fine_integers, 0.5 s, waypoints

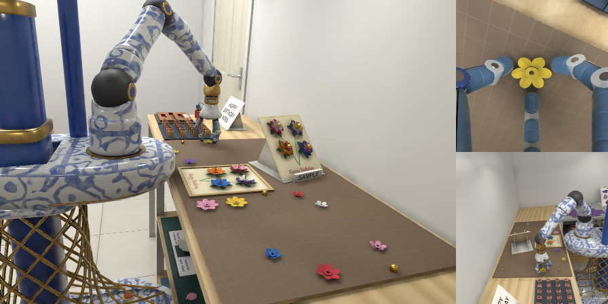R 413 337 30, 0 -1 -100, 99 -11 0, 47, tips 0 -31 147, 27 16 147, -27 16 147. Base. Camera 108 -894 402, 29 90 -32, 96 -28 7
41288,33717,2963,23349,20995,-115,4677,0,-3120,14653,2733,1584,14681,-2726,1551,14650,0,0,0

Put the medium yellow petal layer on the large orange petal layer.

41335,33644,2835,23358,20993,-98,2444,0,-1855,14652,1584,953,14679,-1699,937,14649,24,8,0
